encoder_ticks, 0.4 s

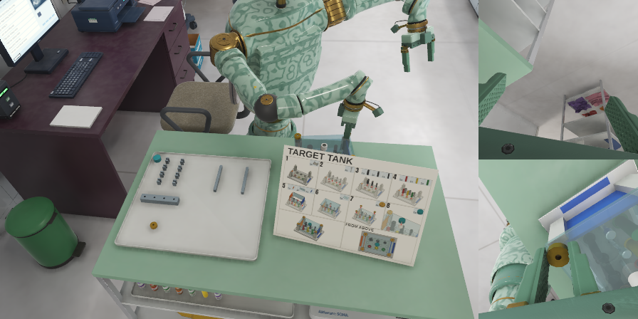R joints 87 7 -77 83 122 -125 -100, 484 14 116, -2 -1 -100, 62 -79 0, 23. L joints 135 85 -110 127 119 -102 74, 428 378 231, 39 0 -92, 0 100 0, 110. Torso joints 306. Base. Camera 1189 -738 1056, -62 28 -73, 49 87 -8
3043,2123,1167,2990,3440,625,908,23,3587,3013,796,3496,3404,889,2892,110,306,0,0,2048

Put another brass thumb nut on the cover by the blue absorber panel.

3109,2141,1078,2998,3451,748,1400,0,3588,3014,796,3495,3405,889,2891,110,306,0,0,2048
